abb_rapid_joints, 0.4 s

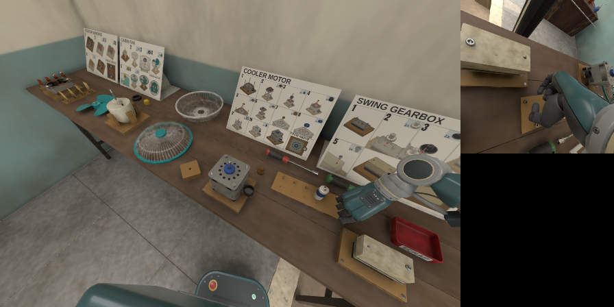R joints 78 82 -91 109 110 -78 -107, 384 -318 49, 21 -10 -97, -58 78 -21, 11, tips 17 28 106, 18 65 108, 6 43 74, -10 40 66, -22 40 59. Torso joints 645. Base. Camera 128 11 563, 63 14 -76, 20 -98 0
MoveAbsJ [77.7,81.6,-90.7,109.1,110.1,-78.0,-106.7], vmax, fine, tool0;
g_MoveTo 11.2;
Set_thumb [17.3,28.2,105.9];
Set_index [17.7,65.4,107.5];
Set_middle [6.3,43.4,74.0];
Set_ring [-9.8,40.4,65.8];
Set_little [-21.5,39.5,59.1];
Set_torso [644.8];
Set_base [0.0,0.0,0.0];

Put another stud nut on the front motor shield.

MoveAbsJ [76.4,83.2,-90.5,108.3,112.5,-74.2,-104.3], vmax, fine, tool0;
g_MoveTo 11.4;
Set_thumb [18.0,28.6,106.0];
Set_middle [6.3,43.4,74.1];
Set_ring [-9.9,40.3,65.9];
Set_little [-21.3,39.5,59.1];
Set_base [0.1,-0.1,0.0];
